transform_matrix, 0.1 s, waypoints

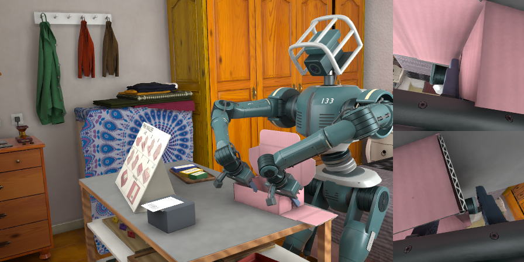R 391 -94 35, -66 -15 -74, 7 -99 13, 51. L 370 113 23, -66 -3 -75, 5 -100 0, 2. Base. Camera 1399 977 503, -58 -80 -16, -81 59 -5
right matrix: 0.749 0.073 -0.659 0.391 -0.035 -0.988 -0.149 -0.094 -0.662 0.134 -0.738 0.035; gripper: 0.051
left matrix: 0.750 0.049 -0.659 0.370 0.037 -0.999 -0.033 0.113 -0.660 0.000 -0.751 0.023; gripper: 0.002
base: 0.000 0.000 0.000

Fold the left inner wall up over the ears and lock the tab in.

right matrix: 0.749 0.074 -0.658 0.392 -0.034 -0.988 -0.150 -0.095 -0.662 0.135 -0.738 0.035; gripper: 0.011
left matrix: 0.742 0.064 -0.667 0.371 0.044 -0.998 -0.046 0.114 -0.669 0.005 -0.744 0.021; gripper: 0.000
